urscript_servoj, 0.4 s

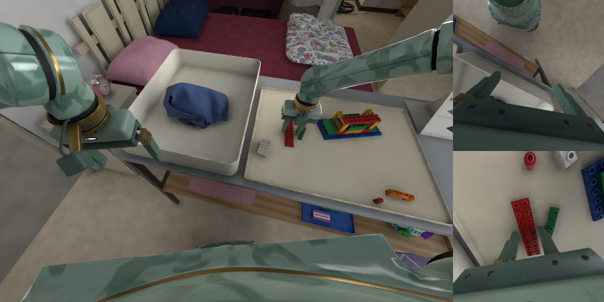R joints -64 143 40 92 119 -58 -103, 526 -276 25, 0 -1 -100, -27 -96 1, 41. L joints 96 53 -76 138 137 -123 127, 357 193 195, 0 0 -100, 0 100 0, 110. Torso joints 253. Base. Camera 170 -6 511, 51 -4 -86, -8 -100 0
servoj([-1.1112, 2.5041, 0.6902, 1.6141, 2.0755, -1.0073, -1.8042]) # right
rq_move(160) # right
servoj([1.6684, 0.9215, -1.3292, 2.4018, 2.3885, -2.1387, 2.2187]) # left
rq_move(0) # left
set_torso([0.253])
set_base([0.000, 0.000, 0.0000])

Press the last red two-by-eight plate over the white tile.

servoj([-1.1135, 2.5052, 0.6911, 1.6106, 2.0770, -1.0075, -1.8065]) # right
rq_move(218) # right
set_base([0.000, 0.000, 0.0005])
